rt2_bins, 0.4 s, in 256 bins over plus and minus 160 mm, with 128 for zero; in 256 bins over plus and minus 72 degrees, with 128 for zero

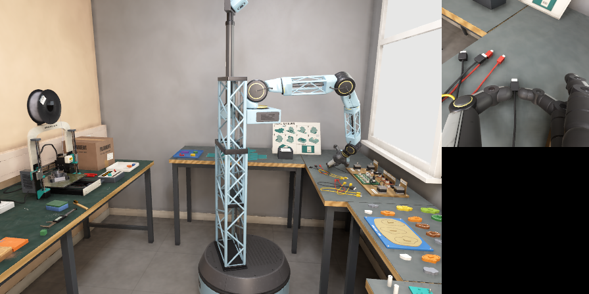R 711 172 24, -5 74 -67, 98 18 12, 9, tips 0 -18 159, 30 104 172, 0 14 161, -30 113 166. Base. Camera -506 -1774 635, 19 96 -21, 98 -19 0

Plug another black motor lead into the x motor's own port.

0 128 128 132 128 128 128 255 128 120 134 128 126 129 128 138 138 128 120 133 128 128 128
